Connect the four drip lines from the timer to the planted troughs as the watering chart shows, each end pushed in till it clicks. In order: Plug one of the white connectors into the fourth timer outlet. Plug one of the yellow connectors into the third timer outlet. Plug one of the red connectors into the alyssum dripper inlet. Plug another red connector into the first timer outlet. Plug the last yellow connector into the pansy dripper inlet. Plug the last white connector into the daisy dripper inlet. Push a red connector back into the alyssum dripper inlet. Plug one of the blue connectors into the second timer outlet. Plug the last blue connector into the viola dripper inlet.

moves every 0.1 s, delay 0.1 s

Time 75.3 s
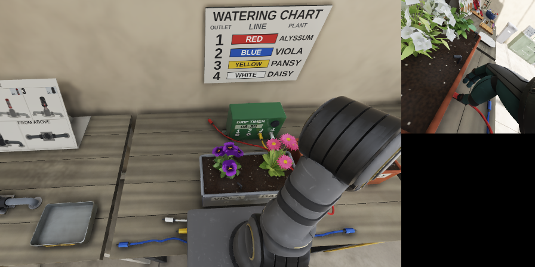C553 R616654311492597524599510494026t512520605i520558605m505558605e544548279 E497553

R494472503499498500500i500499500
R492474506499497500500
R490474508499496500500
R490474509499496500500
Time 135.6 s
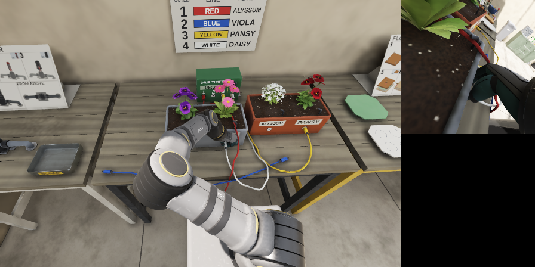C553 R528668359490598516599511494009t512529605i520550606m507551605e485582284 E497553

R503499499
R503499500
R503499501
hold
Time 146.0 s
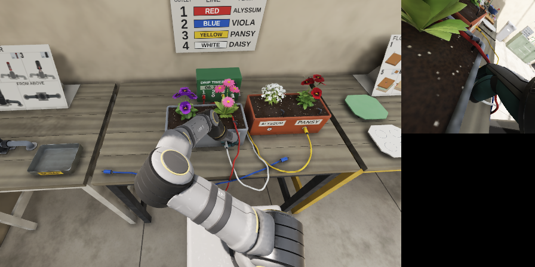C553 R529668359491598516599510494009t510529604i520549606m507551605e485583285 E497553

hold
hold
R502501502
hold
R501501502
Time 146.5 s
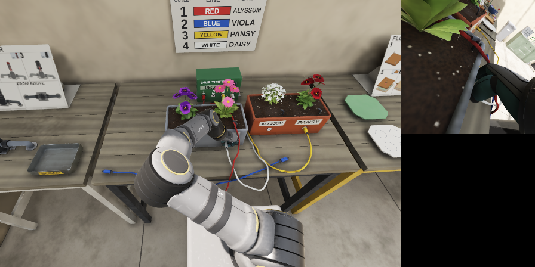C553 R529668360491598516599510494009t510529604i519549606m507551605e485583286 E497553

hold
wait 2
R500500503500499500500
R500500504499499500500
R499497504
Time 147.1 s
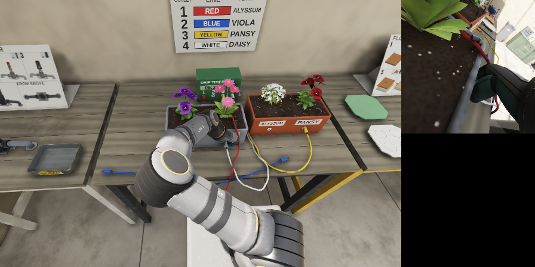C553 R529668360491598515599510494009t510529604i519549606m507551605e485583286 E497553

R499496504499499500500
hold
R499497503
hold
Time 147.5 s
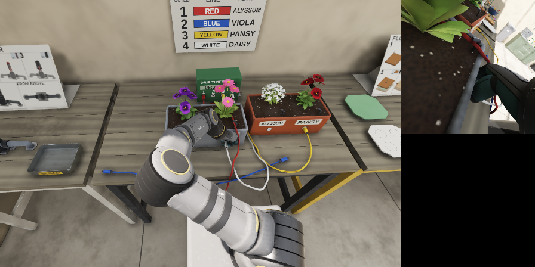C553 R529667360491599514599510495009t510529604i519549606m507551605e485583286 E497553

R499498503
hold
hold
R499498506t506528487i498485494m497486493
R498498509502500501500t506529487
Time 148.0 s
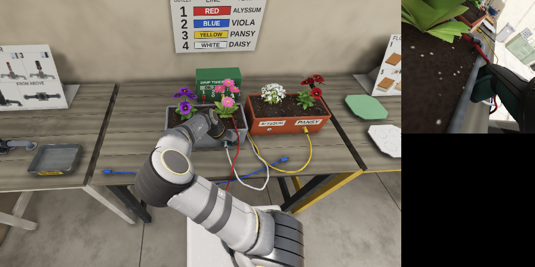C553 R528667360491599514599510495009t510529604i519549606m507551605e485583286 E497553

R498498511m498485493
R498499512
hold
hold
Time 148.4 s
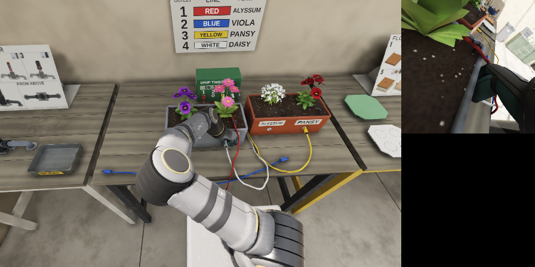C553 R528667362491598515599510494008t507530604i521549606m503552606e485583287 E497553

hold
hold
hold
hold
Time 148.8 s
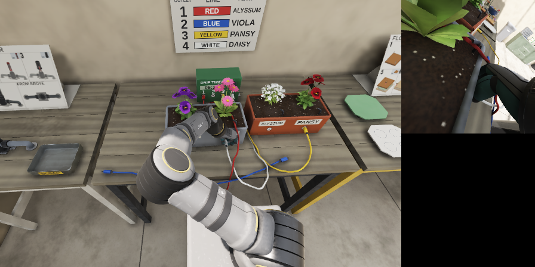C553 R528667362491598515599510494008t508530604i521549606m503552606e485583287 E497553

hold
R499499504t508527487
R499498502500499500500t507517493i498492496m502489495
Rt506502499i499501499m502498498
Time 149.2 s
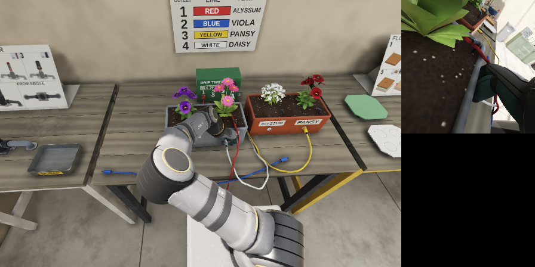C553 R528667362491598515599510494008t508530604i521549606m503552606e485583287 E497553

Rt505493500i500506499m502503499
Rt504492500i500506500m501503499
R501500500t502492501m501503500
R501501496500496500500m501503500
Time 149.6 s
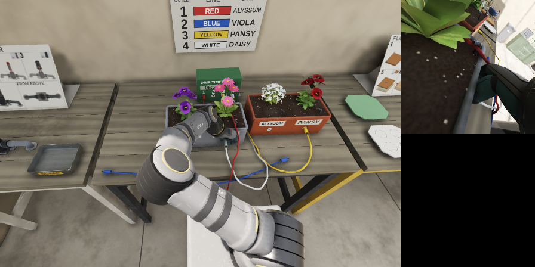C553 R528666362491598515599510495018t512524604i521555605m505555605e485583286 E497553

R501503493500493500500
R501504491499491500500i499500500m500501500
R501504491499491501500t500501500
hold
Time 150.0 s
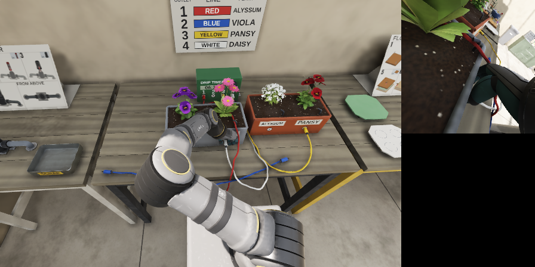C553 R528667360490598514599510503023t513521605i520556605m506557605e486581284 E497553

hold
Rm499499500
hold
hold
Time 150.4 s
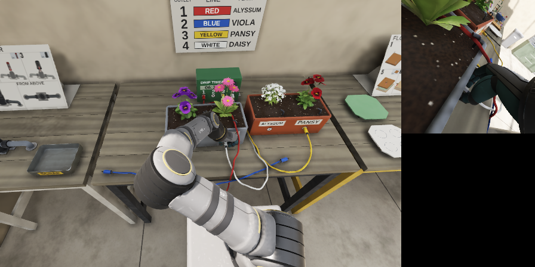C553 R528668359489598513599510506021t513522605i520556605m505556605e486580284 E497553

Rt500506500i500495500m500495500
hold
Rt500506500i500495500m500495500
R501500500t499505500i500501500m501500500
Rt499501499i500498499m500499499
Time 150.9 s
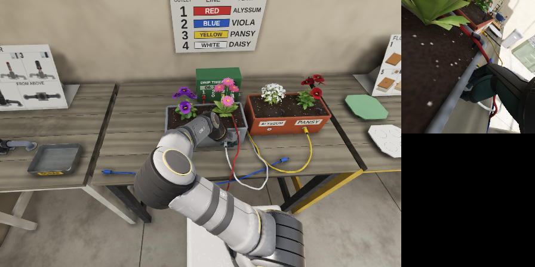C553 R528668359489598513599510506013t513528605i520553606m505553606e486580284 E497553

Rt501511496i499492498m500494498
Rt502521491i498487496m499488495
Rt503527488i498485495m499486494
hold
hold
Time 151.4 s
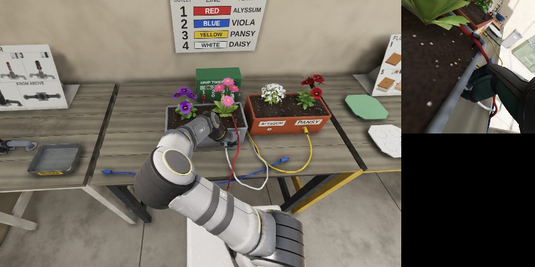C553 R528668359489598514599510506009t513530604i520551605m506551605e486580284 E497553

hold
R500500506i497485495
R499501511
R499501512
hold
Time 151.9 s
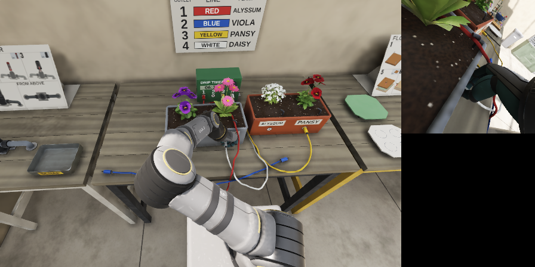C553 R528668360489599513599510505009t511530604i520551606m505552605e486581286 E497553

hold
Rt505526488i498485494m499486493
hold
hold
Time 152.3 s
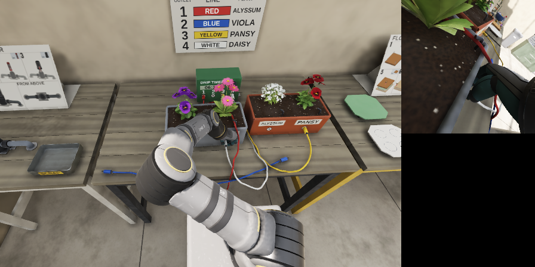C553 R528668361489599513599510505008t511530604i521551606m505552605e486581286 E497553

R499499504t504523490i497487495m500487494
R499499502t503511495i498495497m500495497
Rt502496499i499504499m501503499
R500499502t502491501i500506500m501506500
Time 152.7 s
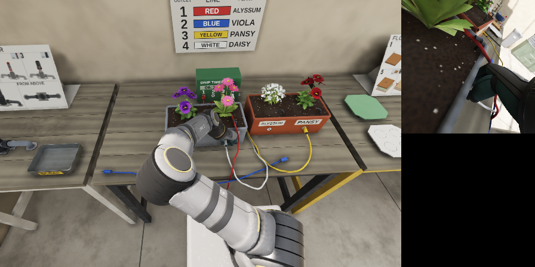C553 R528668361489598513599510505011t511529604i519553605m505553605e486581286 E497553

Rt502490501i501506500m501506500
R501497500m500505500
R500486498500498500500t500497500
R497476495500496499500i500500501m500502500
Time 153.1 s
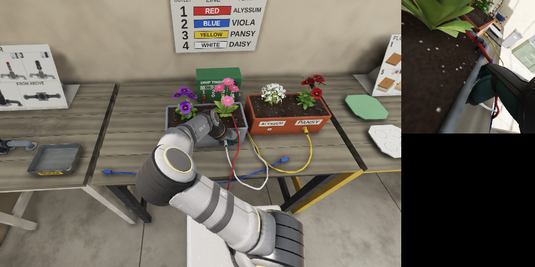C553 R528667361489598514599511506026t513520605i520558605m505559605e486580285 E497553

R486474489500490499500i500499500
R474480483500484499500
R462489480500479498500m500499500
R456495479500477498500
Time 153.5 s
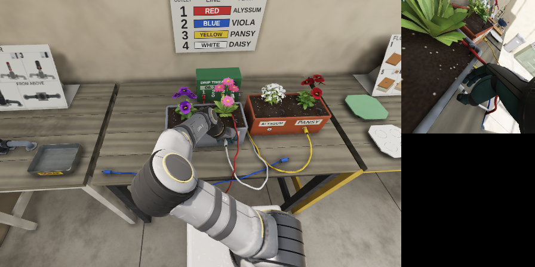C553 R523660357488598513598510517026t513520604i520557605m505560605e487575275 E497553

R452498481500476498500m500498500
R451499482500475498500
R450500484500475498500
R450500485500475498500
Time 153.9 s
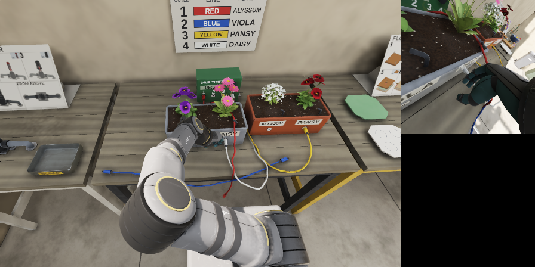C553 R508659351488599510590507542025t513520604i520557605m505558605e487572264 E497553

R450500485501475498500
R449500486501475498500
R450501486501475498500
R450501486501475499500
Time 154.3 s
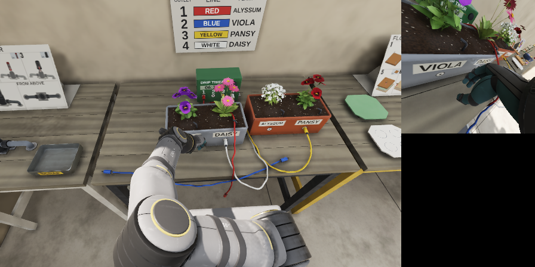C553 R492659347488599507576504565025t513520604i520557605m505558605e487572256 E497553

R450501486501476499500
R450500486501475499500
R450500486501476499500
R450500487501475499500
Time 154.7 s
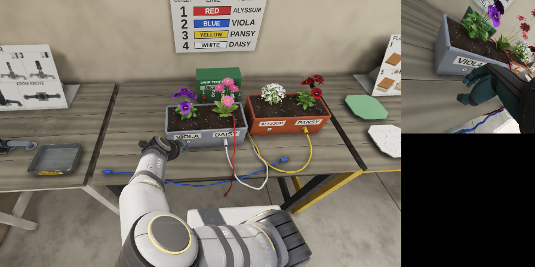C553 R476660342488599505556502583025t513520604i520557605m505558605e488572252 E497553

R450500487502475499500
R451500487502476499500
R454500488502477500500
R459500489501480500500
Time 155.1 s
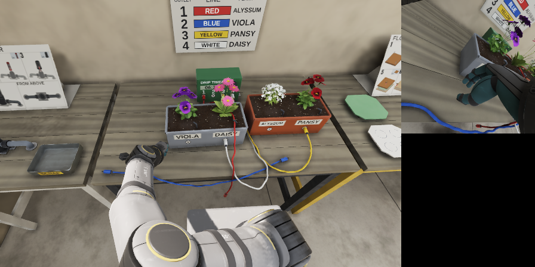C553 R460660338489599504532499595025t513520604i520557605m505558605e488572250 E497553

R466499491501483500500
R474499493501487500500
R484499496
R492500498500496501500
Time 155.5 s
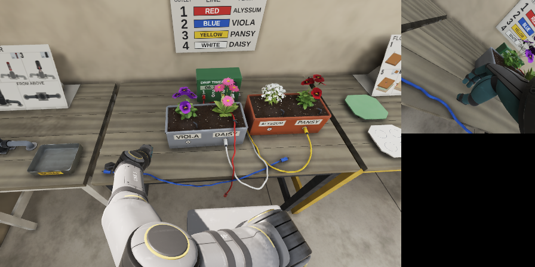C553 R448660335489599504513498599025t513520604i520557605m505558605e488572250 E497553

R498500500
hold
hold
B500501500
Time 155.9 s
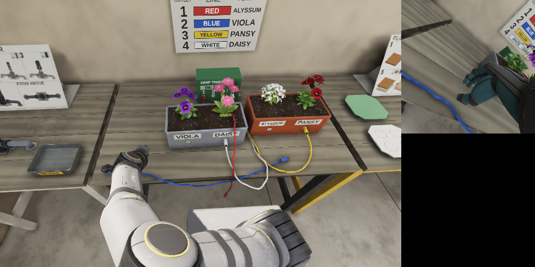C553 R447660334488599503512498599025t513520604i520557605m505558605e488572250 E497553

B500509500
B500524500
B499540500
B499550501
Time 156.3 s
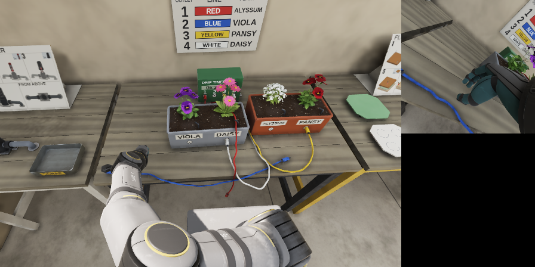C553 R447660334487599503512498599025t513520604i520557605m505558605e484572250 E497553

B499554501
B499550500
B499540500
B500525500
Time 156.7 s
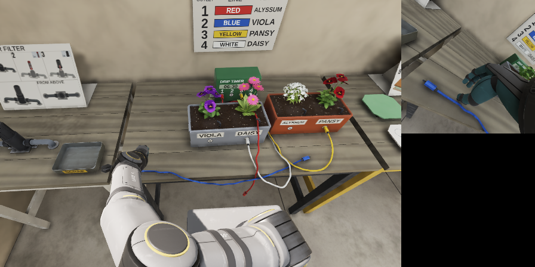C553 R448660335488599503512498599025t513520604i520557605m505558605e490572251 E497553

hold
hold
hold
hold
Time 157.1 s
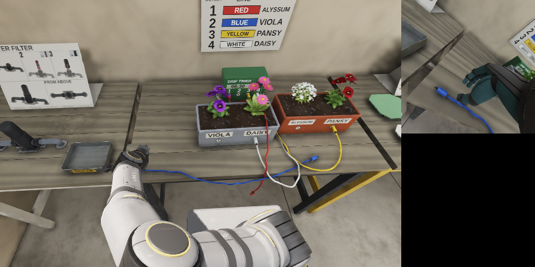C553 R448660334488599503512498599025t513520604i520557605m505558605e488572250 E497553

hold
hold
hold
R493511501500499500500
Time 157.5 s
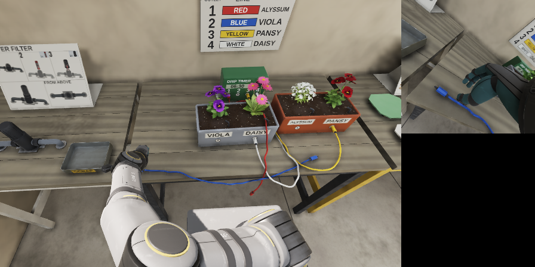C553 R447660334488599503512498599025t513520604i520557605m505558605e488572251 E497553

R486523502500498500500
R480535502500497500500
R480540502
R486539501499498500500
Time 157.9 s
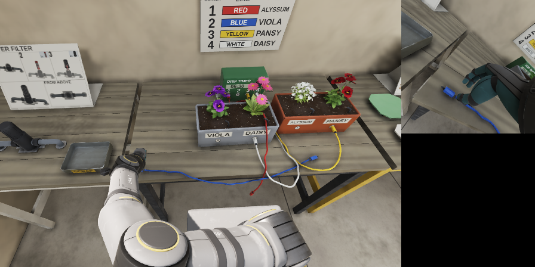C553 R442670335488599503510498600025t513520604i520557605m505558605e484579253 E497553

R492533501
R497522501
hold
hold
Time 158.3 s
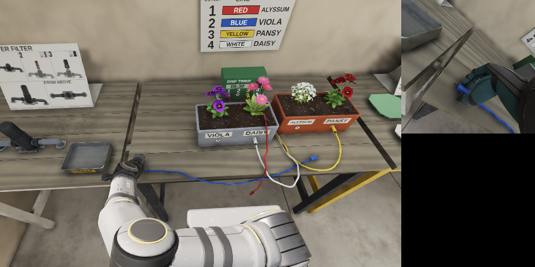C553 R440677335488599502509499600025t513520604i520557605m505558605e480585254 E497553

hold
hold
Rt500505500i500496500m500496500
hold
Rt500505500i500496500m500496500
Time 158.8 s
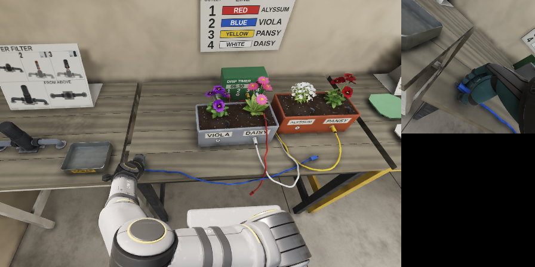C553 R440677335488599502509499600019t513523604i520555605m506556605e480585254 E497553

Rt500504500i500495500m500496500
Rt500504500m500496500
Rt500504500i500495500m500496500
Rt500499500i499500500m500496501
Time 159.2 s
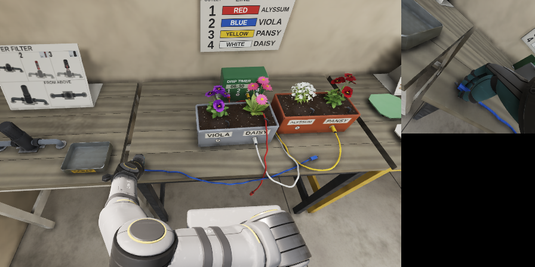C553 R440677335488599502509499600013t513526605i521551606m506552605e480585254 E497553

Rt500504499i499498499m500499500
R501501500t501512496i499494498m499496498
Rt502520493i499491497m499493496
Rt502521492i498490496m499492496
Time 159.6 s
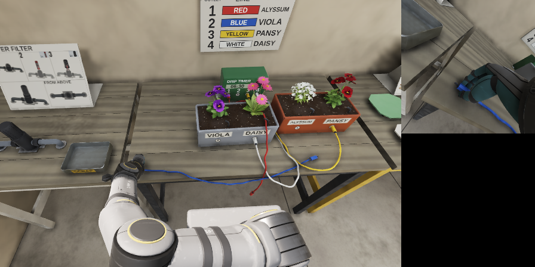C553 R440677335488599502509499600010t513528604i520550605m505551605e480585254 E497553

Ri498490496
hold
hold
Rm500492497
R501492503
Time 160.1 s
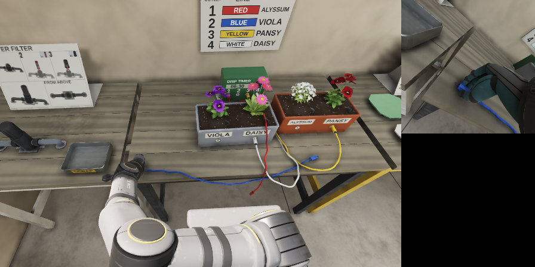C553 R440677335488599502509499600010t513528604i520550605m505551604e480585254 E497553

R501478508500502500500
R502465519500505500500
R504458532500509500500
R506460546500513500500
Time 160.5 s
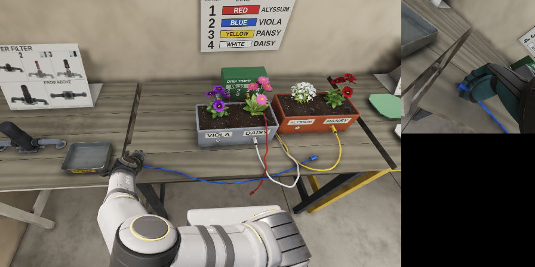C553 R440669339488599503513499599010t513528604i520550605m505551605e482581256 E497553

R509467556500516500500
R512476562500519500500
R515484565500521500500
R518493566501521500500
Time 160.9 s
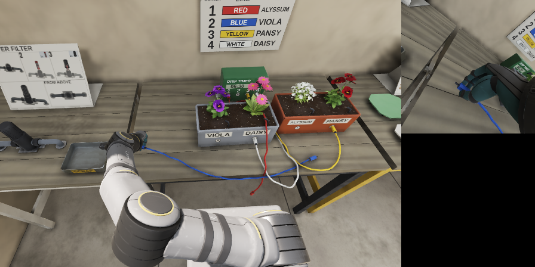C553 R443660357489599505532499595010t513528604i520550605m505551605e480583268 E497553

R520502565501522500500
R519514557501520501500
R516526545500516501500
R512533530500511501500
